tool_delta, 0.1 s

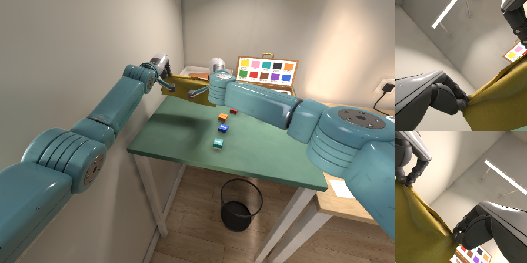R 63 280 638, 5 71 70, 5 -71 71, 0, tips 16 35 123, 21 46 124, 3 43 124. L -119 279 681, 10 72 68, -10 69 -72, 0, tips 12 -42 123, 21 -47 125, 4 -56 123. Base. Head 0 40. Camera 461, 0 64 76, 100 0 0

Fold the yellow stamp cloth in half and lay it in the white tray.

R500500500t503528487i496480490m502493496 L500500500500500500500t507473486i496521489m500504498 B510498500 E501500
